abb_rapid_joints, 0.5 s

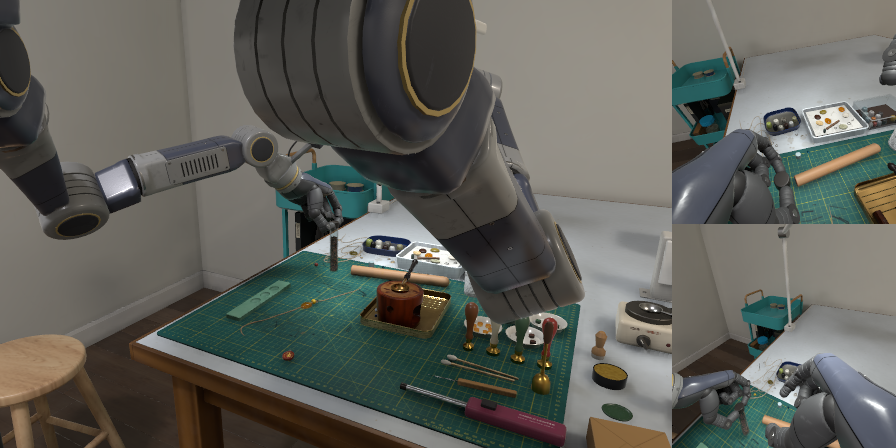R joints 15 54 -36 75 52 -68 28, 629 -2 235, -6 61 -79, 98 18 6, 21, tips 15 22 124, 16 71 125, 6 43 74, -10 40 66, -22 39 60. L joints 34 52 -65 75 42 -55 48, 643 108 110, 7 -46 -88, -99 -15 0, 6, tips 18 -32 106, 18 -61 108, 6 -44 64, -10 -41 57, -21 -40 52. Torso joints 535. Camera -166 -333 401, 84 46 -29, 48 -88 0
T_ROB_R: MoveAbsJ [14.8,54.1,-36.2,74.5,52.3,-67.7,28.0], vmax, fine, tool0;
T_ROB_R: g_MoveTo 20.5;
T_ROB_R: Set_thumb [15.2,21.6,124.5];
T_ROB_R: Set_index [15.5,70.9,125.3];
T_ROB_R: Set_middle [6.1,43.3,73.9];
T_ROB_R: Set_ring [-9.7,39.8,66.3];
T_ROB_R: Set_little [-21.6,39.3,59.7];
T_ROB_L: MoveAbsJ [34.1,52.0,-65.0,75.4,41.8,-54.5,47.7], vmax, fine, tool0;
T_ROB_L: g_MoveTo 5.9;
T_ROB_L: Set_thumb [17.8,-31.8,106.0];
T_ROB_L: Set_index [18.4,-61.3,108.2];
T_ROB_L: Set_middle [6.4,-44.0,63.6];
T_ROB_L: Set_ring [-9.7,-40.8,57.3];
T_ROB_L: Set_little [-21.4,-40.4,51.9];
Set_torso [534.9];

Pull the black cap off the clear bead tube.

T_ROB_R: MoveAbsJ [8.9,45.9,-34.7,61.1,57.7,-50.8,20.1], vmax, fine, tool0;
T_ROB_R: g_MoveTo 14.2;
T_ROB_R: Set_thumb [15.3,26.3,123.8];
T_ROB_R: Set_index [15.6,65.2,124.7];
T_ROB_R: Set_middle [6.1,43.1,74.0];
T_ROB_R: Set_ring [-9.7,40.5,66.3];
T_ROB_R: Set_little [-21.0,39.4,59.7];
T_ROB_L: MoveAbsJ [33.5,49.8,-66.0,74.4,40.1,-52.3,47.9], vmax, fine, tool0;
T_ROB_L: g_MoveTo 0.0;
T_ROB_L: Set_thumb [18.3,-38.9,102.4];
T_ROB_L: Set_index [20.0,-51.4,103.4];
T_ROB_L: Set_middle [6.4,-44.7,62.4];
T_ROB_L: Set_ring [-10.5,-41.5,56.7];
T_ROB_L: Set_little [-21.6,-41.9,50.6];
